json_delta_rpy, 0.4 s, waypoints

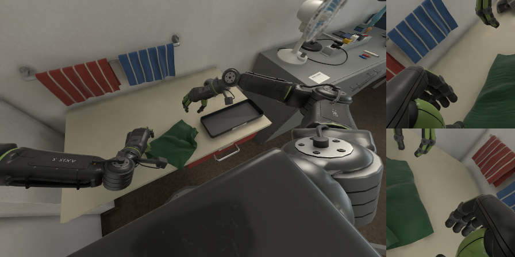R 454 -211 870, 9 23 -97, 39 89 25, 42, tips 15 18 124, 21 75 125, 4 75 125, -12 76 121, -27 78 109. L 381 22 866, 30 -13 -94, -87 37 -33, 29, tips 15 -25 124, 21 -69 125, 4 -69 125, -13 -69 121, -28 -71 110. Base. Head -26 57. Camera 85 -32 1347, 48 -23 -84, -44 -90 0

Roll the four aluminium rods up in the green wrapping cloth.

{"right": {"position": {"x": 5.5, "y": -1.0, "z": 0.0}, "rotation": {"roll": 0.6, "pitch": -1.2, "yaw": 2.7}, "grip": 0.43, "thumb": {"thumb_x": 0.2, "thumb_y": -0.1, "thumb_z": 0.0}, "index": {"index_x": 0.0, "index_y": 0.1, "index_z": 0.0}, "middle": {"middle_x": -0.3, "middle_y": 0.6, "middle_z": -0.5}, "ring": {"ring_x": 0.0, "ring_y": -0.1, "ring_z": -0.1}, "little": {"little_x": -0.1, "little_y": -0.1, "little_z": 0.0}}, "left": {"position": {"x": -3.7, "y": -6.1, "z": -0.1}, "rotation": {"roll": 0.3, "pitch": 0.6, "yaw": 2.5}, "grip": 0.31, "thumb": {"thumb_x": 0.0, "thumb_y": 0.3, "thumb_z": 0.1}, "index": {"index_x": 0.0, "index_y": -0.2, "index_z": 0.0}, "middle": {"middle_x": 0.0, "middle_y": -0.5, "middle_z": -0.6}, "little": {"little_x": 0.1, "little_y": 0.1, "little_z": 0.0}}, "base": {"forward": -0.1, "left": 0.0, "turn_left": 0.0}}
